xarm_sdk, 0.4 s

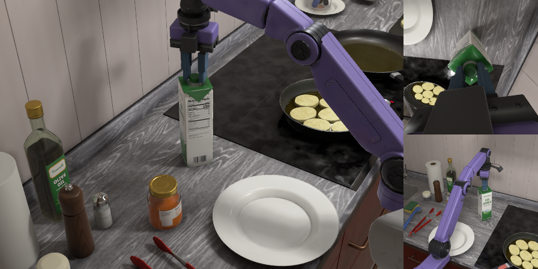R 620 -28 1152, 0 0 -100, 96 29 0, 26. Camera 12 833 1783, 45 -66 -60, -83 -56 -1
arm.set_servo_cartesian([620.3, -28.0, 1152.4, 179.9, -0.1, 107.0])
arm.set_gripper_position(235)

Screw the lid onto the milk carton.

arm.set_servo_cartesian([620.3, -27.9, 1149.2, 179.8, -0.1, 66.4])
arm.set_gripper_position(0)
